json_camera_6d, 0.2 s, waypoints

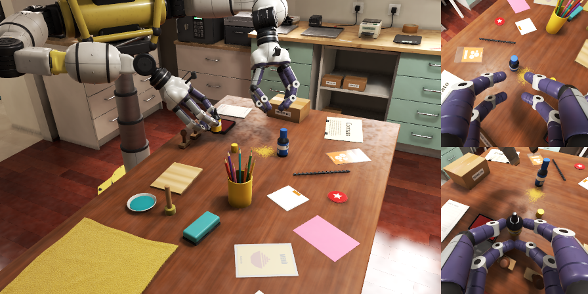R -45 -98 1493, 71 62 33, -3 50 -87, 34, tips 30 -29 235, 29 31 235, -29 10 228, -29 -11 229. L 210 -158 1424, 11 99 -4, -99 11 -14, 43, tips 29 36 233, 29 -33 233, -29 -32 233, -29 31 233. Camera 739, -3 -87 -50
{"right": {"position": [-0.045, -0.098, 1.493], "rotation": [0.706, -0.601, -0.374, -0.032, 0.501, -0.865], "gripper": 0.034, "thumb": [0.030, -0.029, 0.235], "index": [0.029, 0.031, 0.235], "middle": [-0.029, 0.010, 0.228], "ring": [-0.029, -0.011, 0.229]}, "left": {"position": [0.210, -0.158, 1.424], "rotation": [0.131, -0.051, -0.990, -0.985, 0.105, -0.136], "gripper": 0.043, "thumb": [0.029, 0.036, 0.233], "index": [0.029, -0.033, 0.233], "middle": [-0.029, -0.032, 0.233], "ring": [-0.029, 0.031, 0.233]}}

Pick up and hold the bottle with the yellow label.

{"right": {"position": [-0.048, -0.139, 1.470], "rotation": [0.713, -0.602, -0.359, -0.015, 0.499, -0.866], "gripper": 0.019, "thumb": [0.030, -0.008, 0.227], "index": [0.029, 0.001, 0.224], "middle": [-0.029, 0.001, 0.224], "ring": [-0.029, -0.003, 0.225]}, "left": {"position": [0.163, -0.134, 1.413], "rotation": [0.173, -0.031, -0.984, -0.975, 0.139, -0.175], "gripper": 0.041, "thumb": [0.029, 0.038, 0.234], "index": [0.029, -0.038, 0.235], "middle": [-0.029, -0.038, 0.235], "ring": [-0.029, 0.037, 0.235]}}
